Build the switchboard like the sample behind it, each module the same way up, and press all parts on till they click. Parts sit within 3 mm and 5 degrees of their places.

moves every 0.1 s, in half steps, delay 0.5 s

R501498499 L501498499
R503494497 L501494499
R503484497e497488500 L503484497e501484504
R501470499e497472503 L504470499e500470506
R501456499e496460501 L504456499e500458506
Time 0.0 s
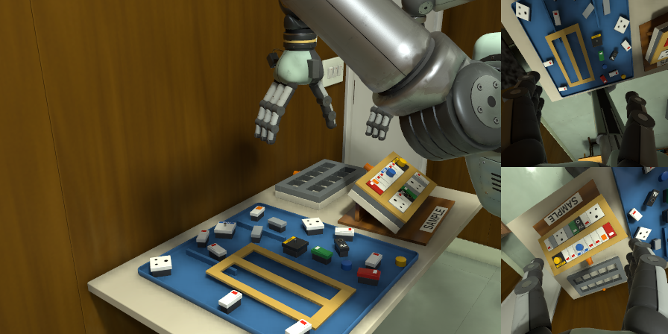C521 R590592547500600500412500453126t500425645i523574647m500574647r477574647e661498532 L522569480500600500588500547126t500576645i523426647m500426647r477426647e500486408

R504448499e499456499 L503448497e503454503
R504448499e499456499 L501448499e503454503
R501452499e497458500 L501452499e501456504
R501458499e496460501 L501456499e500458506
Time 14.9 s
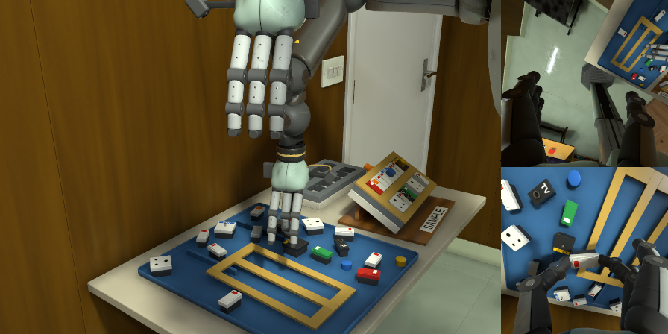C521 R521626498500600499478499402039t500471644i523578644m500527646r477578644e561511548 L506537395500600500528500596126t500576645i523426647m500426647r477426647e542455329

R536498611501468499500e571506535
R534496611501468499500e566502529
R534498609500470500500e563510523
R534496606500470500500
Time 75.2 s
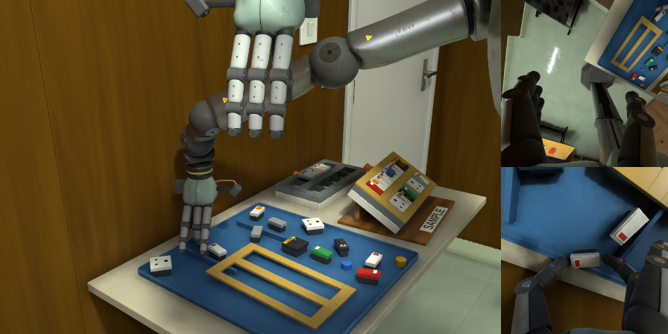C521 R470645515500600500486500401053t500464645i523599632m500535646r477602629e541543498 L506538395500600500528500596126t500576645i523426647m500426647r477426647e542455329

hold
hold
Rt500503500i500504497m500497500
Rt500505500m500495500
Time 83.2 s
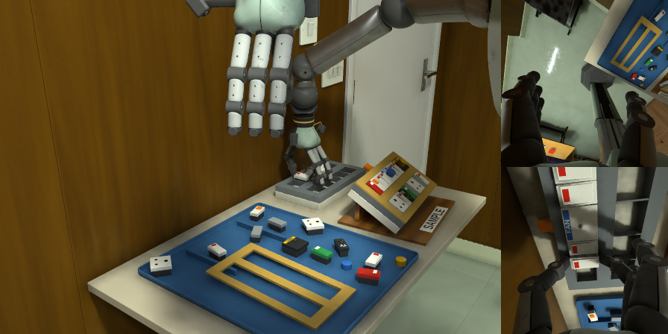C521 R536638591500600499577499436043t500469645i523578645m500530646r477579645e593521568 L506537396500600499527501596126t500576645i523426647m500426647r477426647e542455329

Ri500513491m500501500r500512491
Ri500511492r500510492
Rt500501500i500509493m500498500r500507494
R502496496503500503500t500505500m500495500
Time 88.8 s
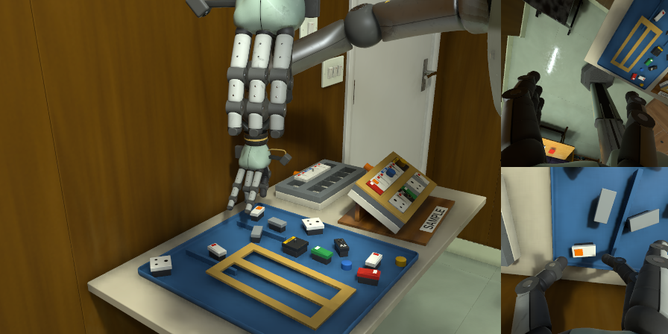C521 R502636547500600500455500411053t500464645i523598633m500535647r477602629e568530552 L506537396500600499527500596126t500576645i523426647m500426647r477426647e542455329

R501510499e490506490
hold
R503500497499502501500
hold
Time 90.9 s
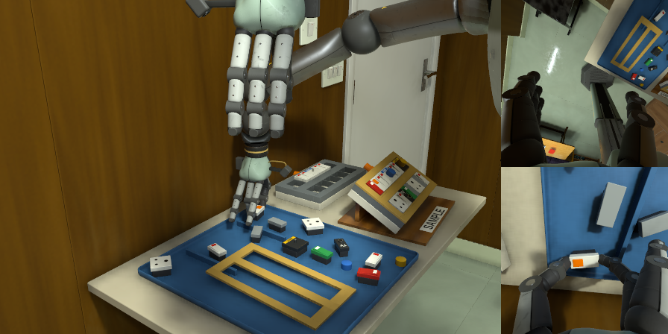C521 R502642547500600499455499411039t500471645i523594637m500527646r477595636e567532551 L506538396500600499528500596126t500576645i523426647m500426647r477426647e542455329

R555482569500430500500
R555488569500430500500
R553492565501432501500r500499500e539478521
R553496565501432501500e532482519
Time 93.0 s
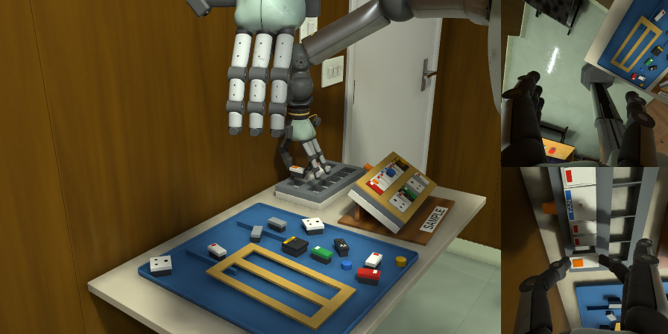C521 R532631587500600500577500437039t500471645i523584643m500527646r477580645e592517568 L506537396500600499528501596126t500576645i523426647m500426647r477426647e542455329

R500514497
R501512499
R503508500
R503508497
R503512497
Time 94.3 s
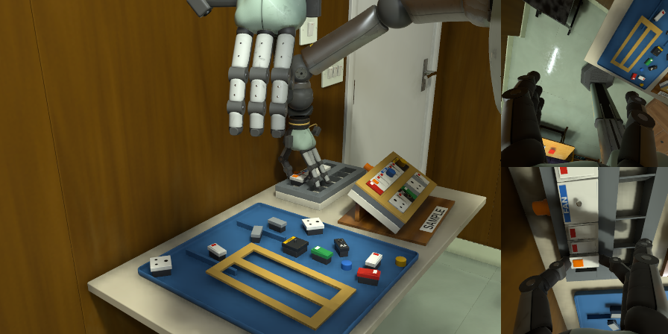C521 R532639586500600500577500437038t500471644i523584643m500527646r477580645e589522567 L506537396500600499528500596126t500576645i523426647m500426647r477426647e542455329

R504496499m500501500r500501500
Rt500499500i500502499
R503494500t500499500m500500499
R501484499t500497500i500504498m500502500r500504498
R503474497t500496500m500502500
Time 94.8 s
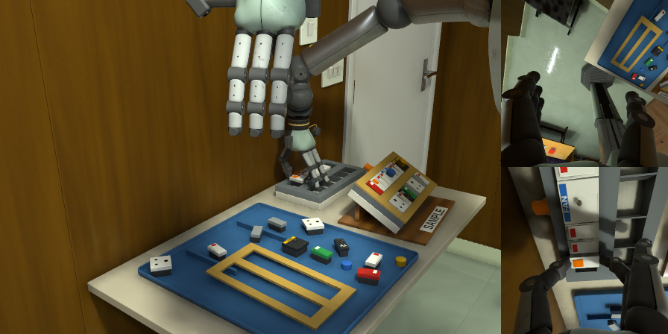C521 R532639586500600500577500437040t500471645i523583644m500529646r477579645e589521567 L506538396500600499528501596126t500576645i523426647m500426647r477426647e542455329

R503470497t500497500
R503476497i500507495r500510494
R501486499i500508494r500512492
Ri500513490r500515490
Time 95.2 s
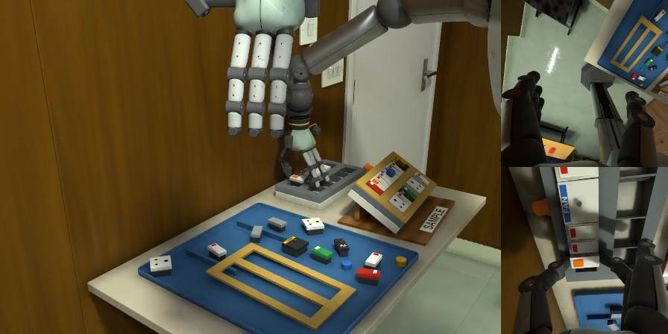C521 R532638587500600500577500437044t500469645i523585643m500530646r477580645e590521567 L506537396500600499527501596126t500576645i523426647m500426647r477426647e542455329

Ri500512491
Ri500509493r500508494
Rt500501500i500509492m500499500r500505496
R503496497500500503500t500505500m500495500
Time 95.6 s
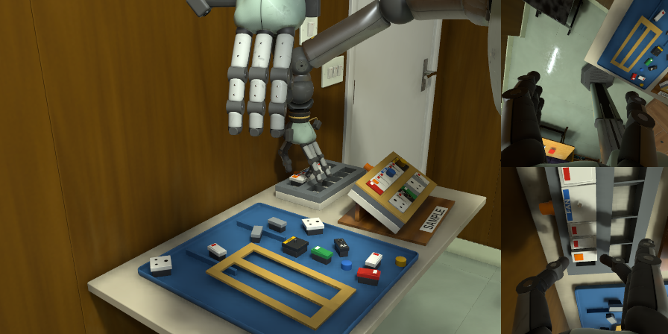C521 R533633587500600500577500437048t500466645i523588641m500532646r477588641e592518568 L506537396500600499528501596126t500576645i523426647m500426647r477426647e542455329

R503498497501500504500t500508500m500492500
R503498497504500504500t500511500m500489500
R503498497504500504500t500511500m500488500
Rt500501500i500500501m500497500
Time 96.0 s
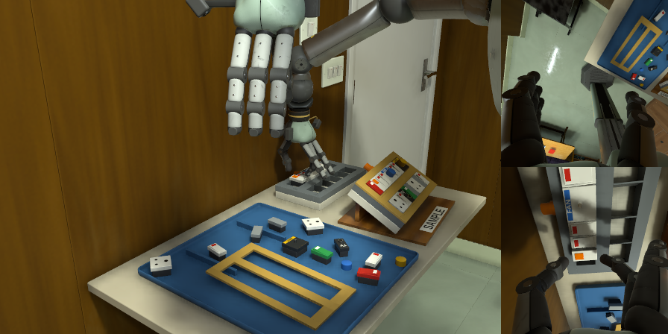C521 R532633587500600500577500437048t500466645i523598633m500532646r477601631e592518568 L506537396500600499528501596126t500576645i523426647m500426647r477426647e542455329

R500498497503500503500t500505499i500497503m500493498r500498501
Rt500502500i500499501m500498500r500500499
R503498497t500504500m500497500r500501499
Rt500504501
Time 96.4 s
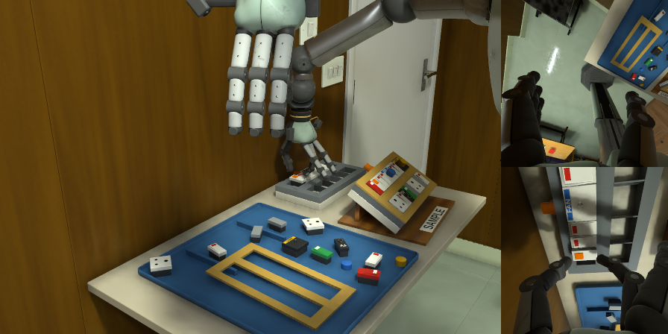C521 R533633586497600502577503437031t500474645i523603629m500523646r477602629e595518569 L506537396500600499528501596126t500576645i523426647m500426647r477426647e542455329

R501500499t500502500m500497499r500500501
Rt500500501m500500501r500500501
R503500497t500501500m500499500
R503508497t500504499i500501499m500495499r500499501
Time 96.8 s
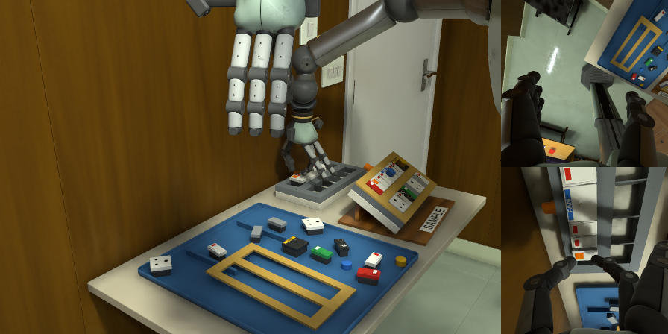C521 R532633586496600503577505437021t500479644i523600632m500517646r477601630e596518569 L506537396500600499528501596126t500576645i523426647m500426647r477426647e542455329

R503516497t500501500i500503497m500501500r500501499
R501524499
R500528497
R499528496i500504496m500504502r500502498
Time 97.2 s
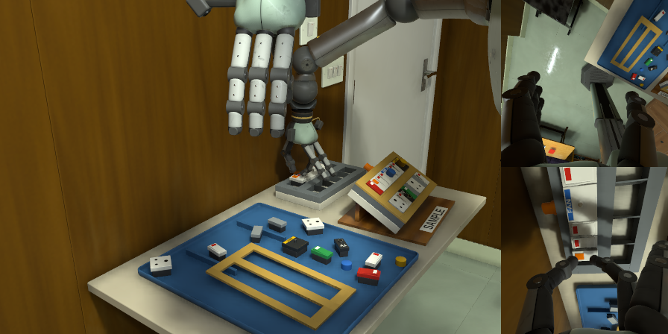C521 R533633586496600503577505437018t500481645i523600632m500516646r477602630e596518569 L506537396500600499528501596126t500576645i523426647m500426647r477426647e542455329

R500528497i500503497r500502498
Rt500503500i500502498m500499501r500501499
Rt500506499i500499501m500494499r500498502
Rt500507498i500495504m500491498r500495504
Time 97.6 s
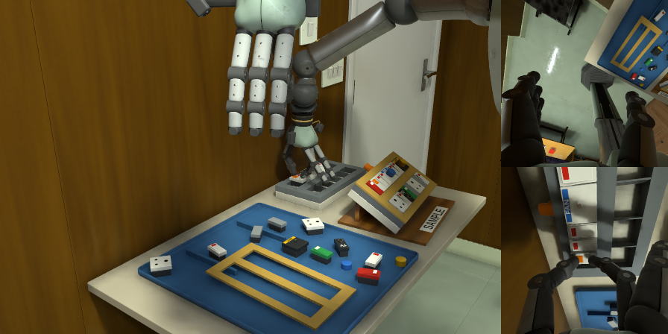C521 R533636587496600503577506436013t500483644i523600632m500514644r477601631e594520569 L506537395500600500528500596126t500576645i523426647m500426647r477426647e542455330

Ri500494505r500493505
R504514493i500494504r500494504
R507490493t500496501i500499501m500505501r500499500
R505466487t500485503i500506495m500519504r500507495
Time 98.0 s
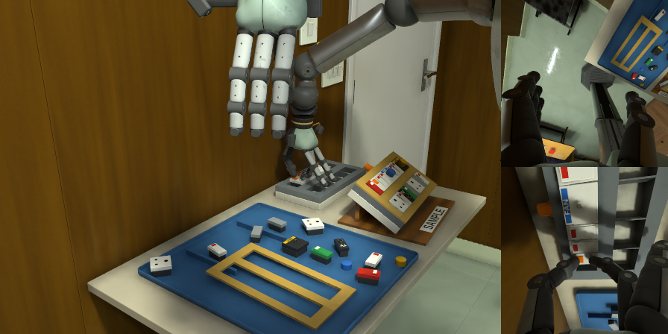C521 R533637587495600504577506436013t500483644i523599632m500514644r477599632e594521568 L506538395500600500528500596126t500576645i523426647m500426647r477426647e541455330

R493456466t500478502i500509493m500527504r500510492
R482462434499502499500t500480502i500507494m500523503r500508493e484482498
R472476406497504497500i500506494e468484489
R464486391497504497500i500503497r500504496
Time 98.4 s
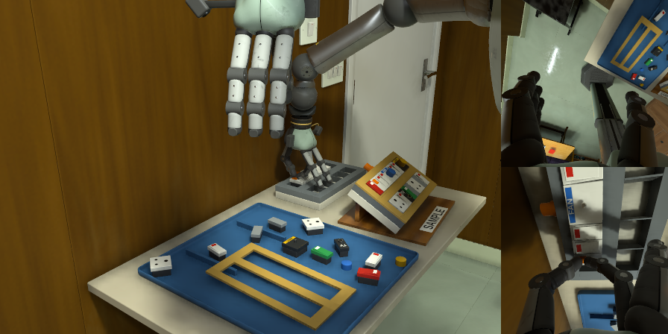C521 R532637587495600504577507436001t500487642i523592638m500506643r477592637e594520569 L506538396500600499527501596126t500576645i523426647m500426647r477426647e542455330

R462494384497504497500i500503497r500504496
R462500384497504497500t500498500i500503498
R462504384497502497500
R466508389497502497500
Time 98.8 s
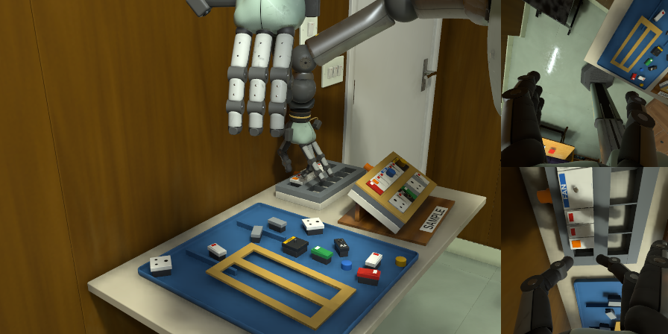C521 R529630577496600503576505436046t500468645i523600632m500532647r477599632e593516568 L506537396500600499527501596126t500576645i523426647m500426647r477426647e542455329

R472514403497504497500r500504496
R478520422e444518464
R486524453499502499500e460516472
R494524476e478516482
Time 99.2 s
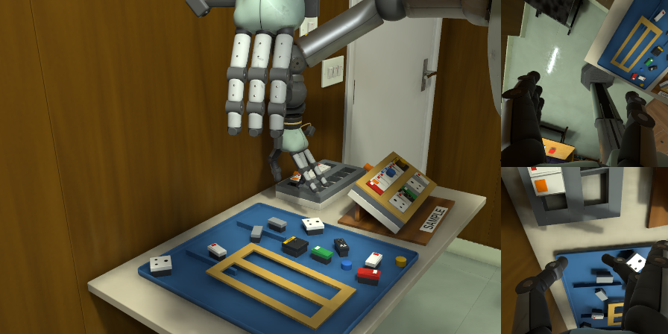C521 R521630552498600501575502433053t500464645i523601631m500535647r477599633e582518563 L506537396500600499528501596126t500576645i523426647m500426647r477426647e542455329

R499516493r500504496e488508490
R501506499e496502496
Re499506499
hold
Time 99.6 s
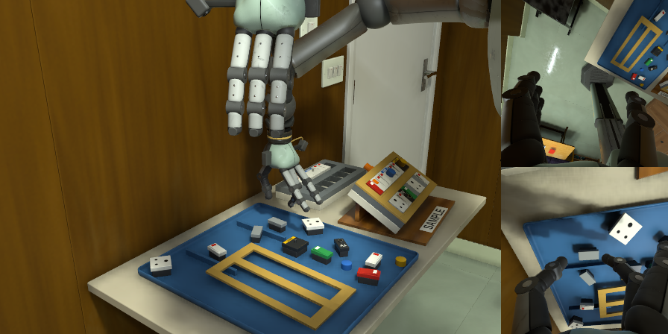C521 R515633533500600499573499432053t500464645i523602629m500535647r477598633e572521557 L506537395500600499528500596126t500576645i523426647m500426647r477426647e542455329

R501498499r500504496
hold
hold
hold
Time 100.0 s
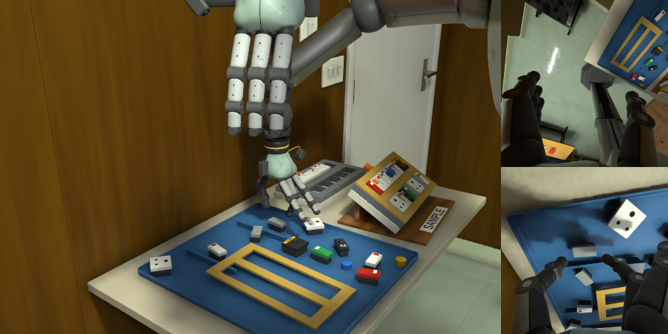C521 R514637531501600499573499432054t500464645i523602629m500535647r477598633e571523556 L506537396500600499527501596126t500576645i523426647m500426647r477426647e542455329

R503500500r500504496
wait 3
Rr500504496
hold
hold
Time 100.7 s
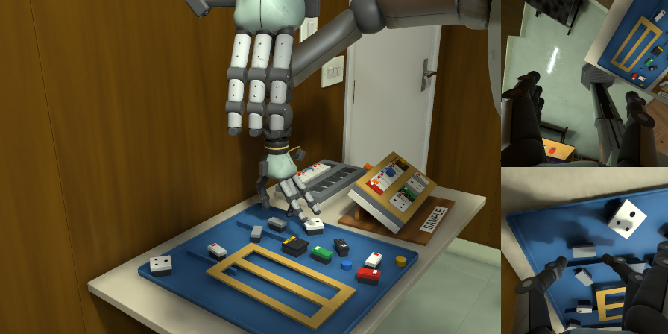C521 R514637531500600499573499432054t500464645i523602629m500535647r477597634e571523556 L506537396500600499528500596126t500576645i523426647m500426647r477426647e542455329

R503512500
R501524499500502500500r500504497
R501530499
R499530499
R501522499r500504496
R501510499
R503502500r500504497
Rr500503498
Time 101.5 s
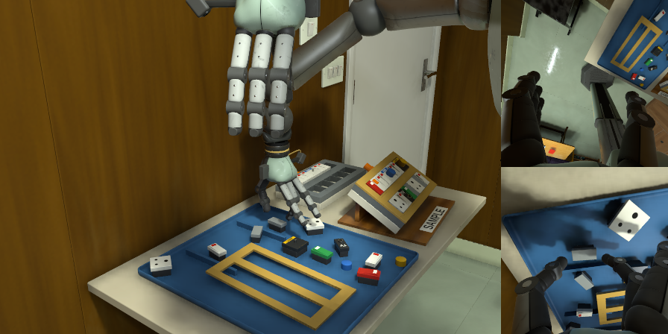C521 R514640531501600499572499431054t500464645i523602629m500535647r477598633e570526555 L506537396500600499528500596126t500576645i523426647m500426647r477426647e542455329

Rr500504497
Rr500501499
Rt500502500m500498500
Rt500505500m500495500
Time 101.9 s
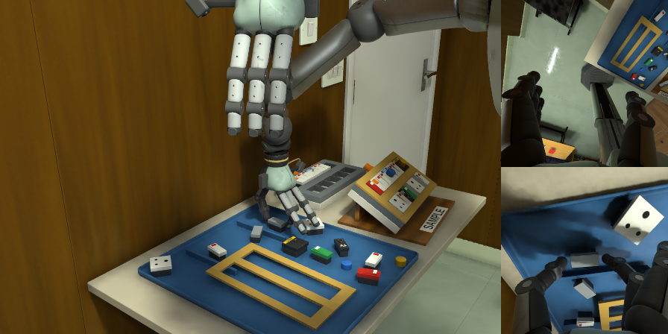C521 R514645531501600499572499431054t500464645i523602629m500535647r477599632e569528554 L506538396500600499528500596126t500576645i523426647m500426647r477426647e542455329

Rm500495500
Rt500505500m500494500
Rt500505500m500494500
Rt500502500m500496499
Rt500509498i500497503m500486496r500497502
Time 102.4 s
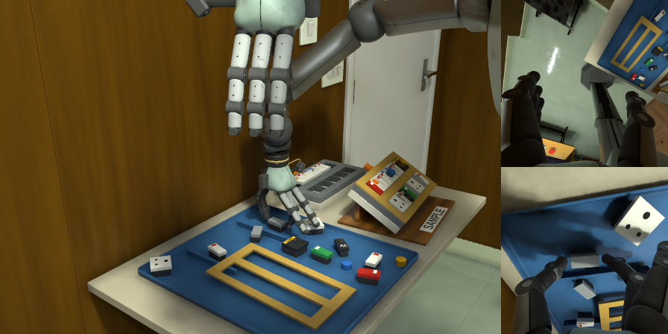C521 R514645531501600499572499431051t500465645i523602629m500533647r477602629e569528554 L506537396500600499528500596126t500576645i523426647m500426647r477426647e542455329

Rt500516495i500494505m500475491r500494505
R501496499t500520493i500494505m500471489r500494505
R501484499t500520494i500494505r500494505
R504468502500502500500t500520494i500494505m500471489r500494505
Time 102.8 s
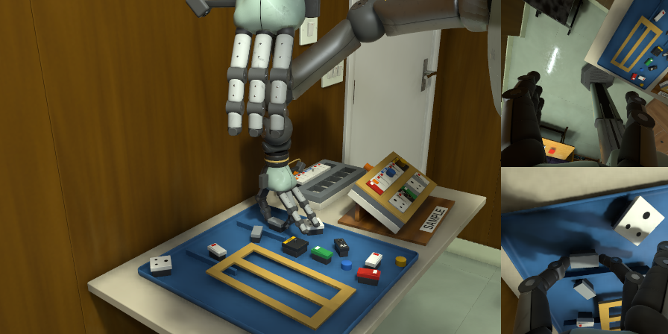C521 R514645531501600499572499431042t500469645i523602629m500529647r477602629e569528554 L506537396500600499528500596126t500576645i523426647m500426647r477426647e542455329

R511450509500512500500i500493505r500493505
R519440520500524500500r500493504
R531448536500542500500e539472529
R541462549500558500500i500496503r500494503
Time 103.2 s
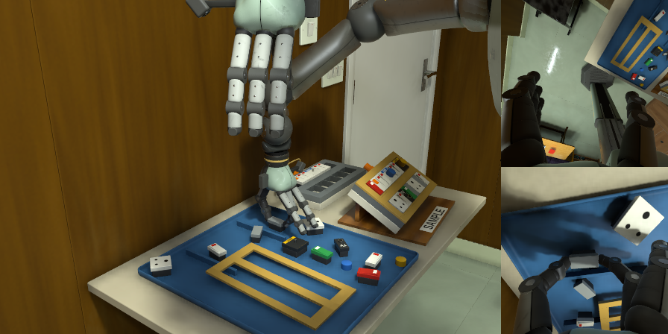C521 R514643531501600499572499431039t500471644i523597634m500527646r477596635e569527554 L506538396500600499528500596126t500576645i523426647m500426647r477426647e542455329

R544474555500564500500i500495503r500493504
R545480556500566500500i500496502r500493504
R542486554500564500500i500499500r500494503
R542488554500566500500i500499501
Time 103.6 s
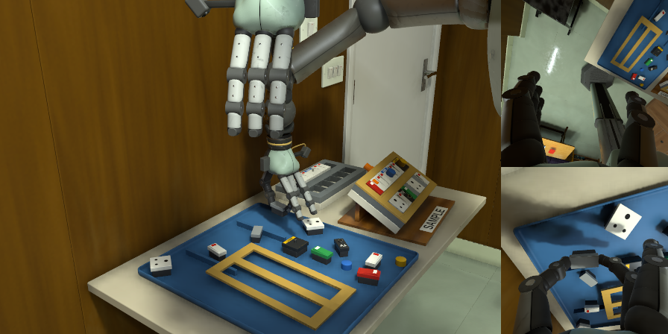C521 R518632536500600499558499418039t500471644i523590639m500527646r477588640e576521560 L506537395500600500528500596126t500576645i523426647m500426647r477426647e542455329

R545488554501566499500i500496502r500497501
R545490554501564499500i500497501
R544492552500564500500i500501499
R544492552500564500500i500499500e541494511
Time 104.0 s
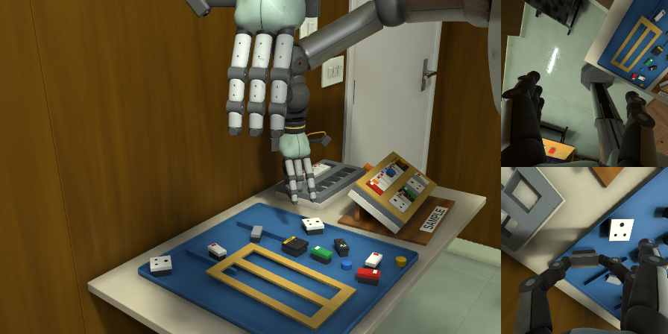C521 R527628548499600499512499401039t500471644i523585642m500527646r477581644e589520567 L506537396500600499527500596126t500576645i523426647m500426647r477426647e542455329

R544494552500564500500i500497501e537492510
R542494554500566500500
R542494554501566499500i500496502
R544496555501566499500
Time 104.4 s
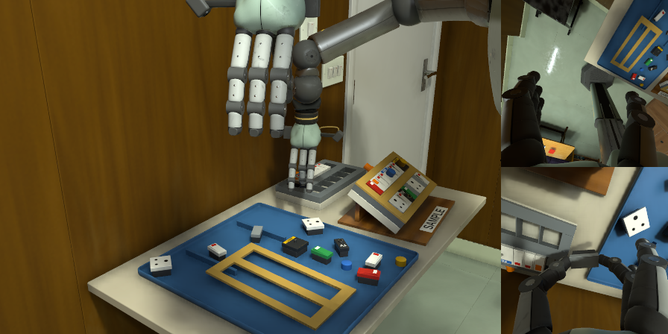C521 R536626560499600500463499407039t500471644i523583643m500527646r477578645e601520571 L506537396500600499528500596126t500576645i523426647m500426647r477426647e542455329

R544498552500564500500
R545498554500566500500
R542498551500564500500
R544500552501564499500
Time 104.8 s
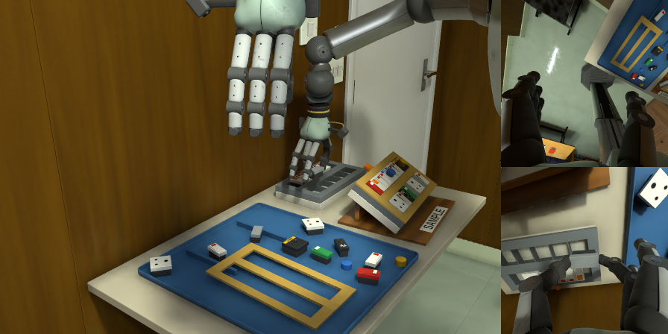C521 R545625573500600500422500437039t500471644i523580644m500527646r477578645e611519573 L506537396500600499528501596126t500576645i523426647m500426647r477426647e542455329

R544502552501564499500
R542502551500564500500
R541504552500566500500
R541506552500564500500
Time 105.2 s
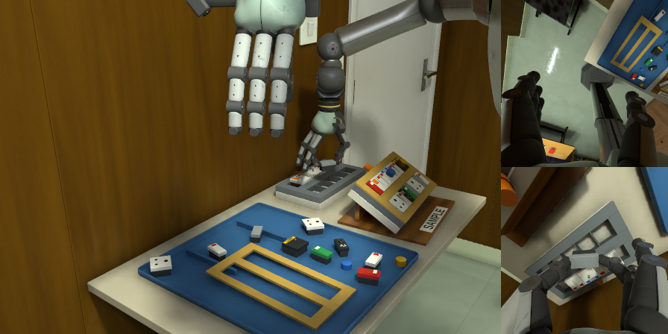C521 R555625585500600500402500482039t500471644i523578645m500527646r477578645e619519573 L506537396500600499528501596126t500576645i523426647m500426647r477426647e542455329

R537508545501556501500
R530512535503544500500e500496500
R519516520501528499500e489500500
R510514510500514500500
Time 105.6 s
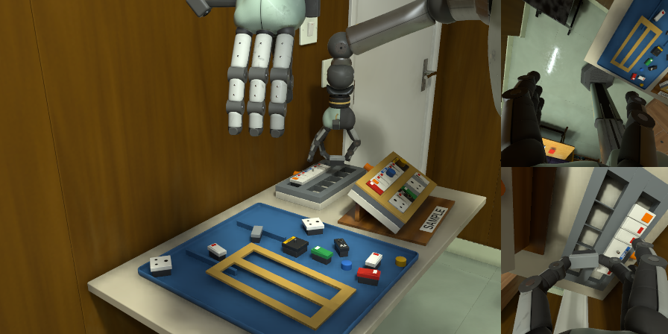C521 R564626598501600500405501531039t500471644i523578645m500527646r477578645e624520573 L506537396500600499528501596126t500576645i523426647m500426647r477426647e542455330

R506512503500506500500
R500504497
R502500496
hold
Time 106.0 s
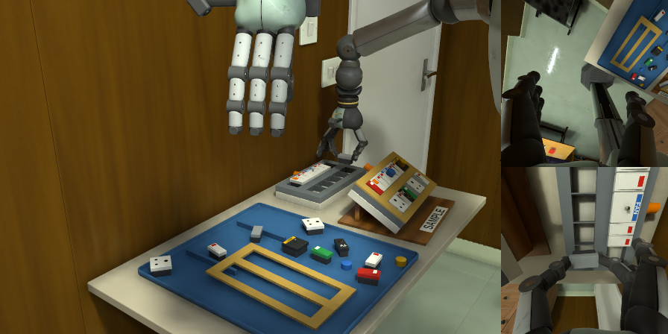C521 R570629606500600500421500561039t500471644i523578645m500527646r477578645e625520573 L506537396500600499527501596126t500576645i523426647m500426647r477426647e542455329

hold
hold
hold
hold
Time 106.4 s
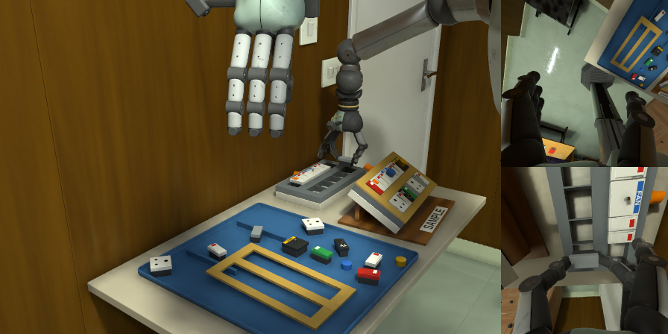C521 R570632607501600500423500563039t500471644i523578645m500527646r477578645e624521573 L506537396500600499527501596126t500576645i523426647m500426647r477426647e542455329

R500496497
R499496496
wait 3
Ri500511494m500471490r500511494
hold
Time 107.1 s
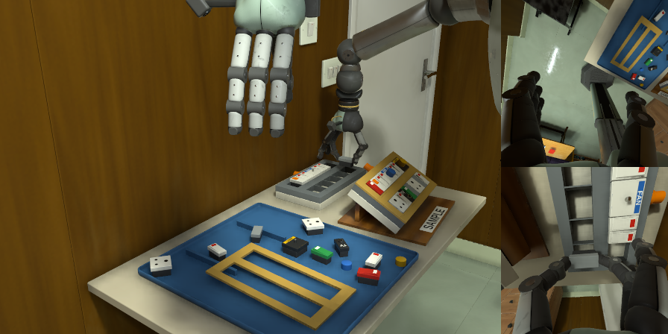C521 R570631607501600500422500563039t500471644i523578645m500527646r477578645e624521573 L506537396500600499528501596126t500576645i523426647m500426647r477426647e542455329

Ri500511494r500511494
Ri500511493r500511493
Ri500510493r500510493
Ri500509493r500510492
Ri500508493r500508494
Ri500507494
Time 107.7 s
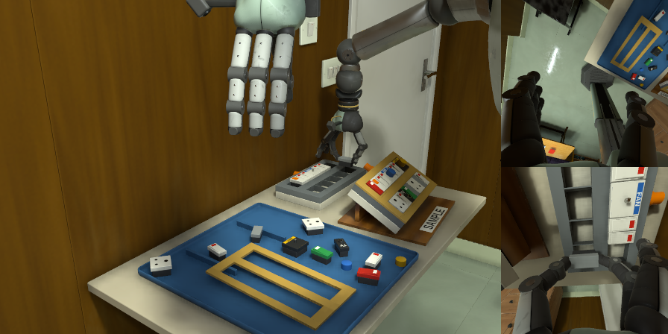C521 R570631606501600500422500563039t500471644i523586641m500527646r477586640e624521573 L506537396500600499528501596126t500576645i523426647m500426647r477426647e542455329

hold
hold
R503504497
R502512496
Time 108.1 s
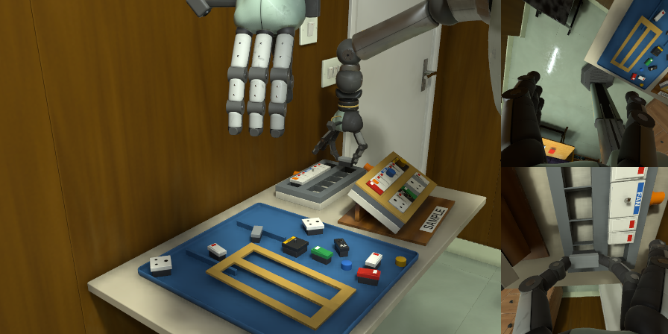C521 R570631606501600500422500563039t500471644i523598633m500527646r477598632e624521573 L506537396500600499528501596126t500576645i523426647m500426647r477426647e542455329

R502514496
R503514497501500501500
R501510499
R501508499
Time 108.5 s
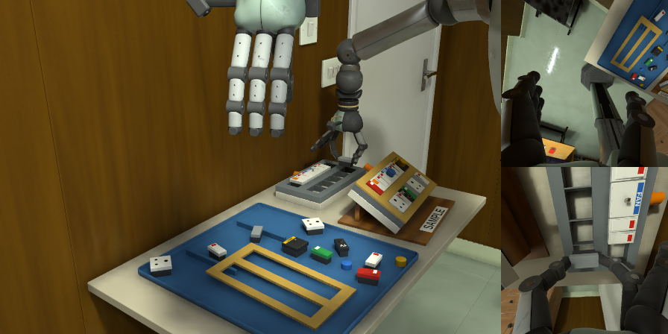C521 R570632606500600500422500563039t500471644i523603628m500527646r477602630e624521573 L506537396500600499528501596126t500576645i523426647m500426647r477426647e542455329

R500510497
R500512494
R500510494
R500510497
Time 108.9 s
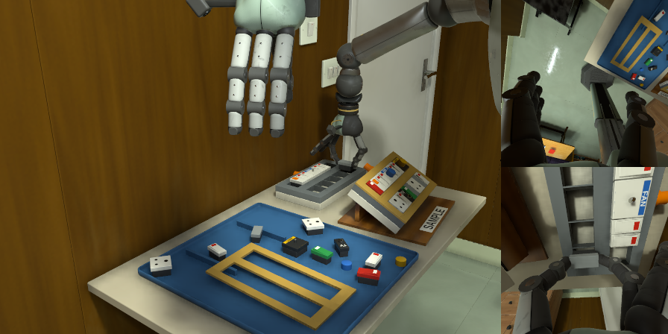C521 R570635606500600500422500563039t500471644i523603628m500527646r477602630e623522573 L506537396500600499528501596126t500576645i523426647m500426647r477426647e542455329

R501510499
hold
hold
Rt500515496m500478493r500501499
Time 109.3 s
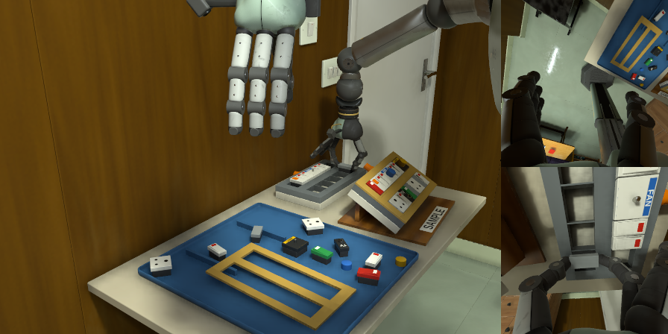C521 R570637606500600501423500563039t500471644i523603628m500527646r477602630e622523573 L506537396500600499528501596126t500576645i523426647m500426647r477426647e542455329

R501500499t500505499m500492499
R501498499t500499500m500500501r500499500
R501498499m500501500r500499501
R501496499t500499500
R503494497m500500499
R503486497t500497500m500502500
R501476499t500497500m500503500
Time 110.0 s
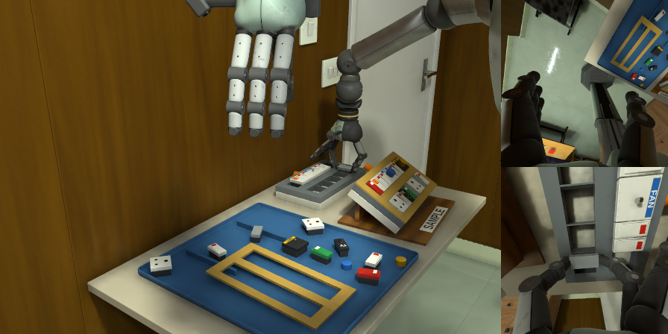C521 R570638606500600501422500563041t500470644i523603628m500528647r477602629e621523573 L506537396500600499528501596126t500576645i523426647m500426647r477426647e542455330

R500472497
R502476496t500499500r500501499
R503486497i500499501
hold
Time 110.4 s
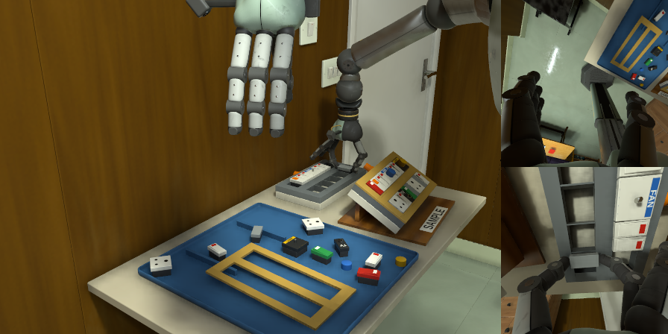C521 R570637606500600501422500563044t500468645i523603628m500530647r477602630e622523573 L506537396500600499528501596126t500576645i523426647m500426647r477426647e542455330

hold
hold
Rt500501501m500498500
Rt500505501m500495500
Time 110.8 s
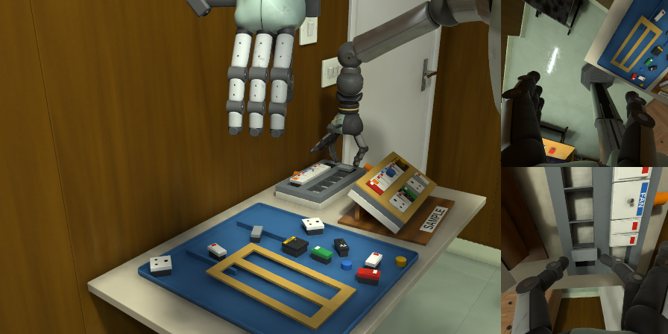C521 R570633606500600501422500563048t500466644i523603628m500532647r477602630e624521573 L506537396500600499528501596126t500576645i523426647m500426647r477426647e542455329

Rt500508500m500491500
R503498497t500511500m500489500
R503498497499498501500t500512500m500489500
Rt500503499i500499501m500496499r500499501
R501498499t500507498i500496504m500491497r500496504
